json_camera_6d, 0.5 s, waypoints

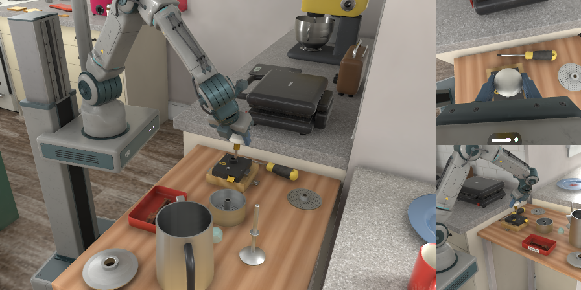R 57 -19 1089, 27 47 84, 86 27 -43, 49. Base. Camera 1493, 3 -87 -49
{"arm": {"position": [0.057, -0.019, 1.089], "rotation": [0.426, -0.839, 0.339, 0.865, 0.267, -0.425], "gripper": 0.049}, "base": [0.000, 0.000, 0.000]}

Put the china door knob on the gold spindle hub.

{"arm": {"position": [0.047, -0.020, 1.106], "rotation": [0.443, -0.864, 0.240, 0.832, 0.297, -0.468], "gripper": 0.040}, "base": [0.000, 0.000, 0.000]}
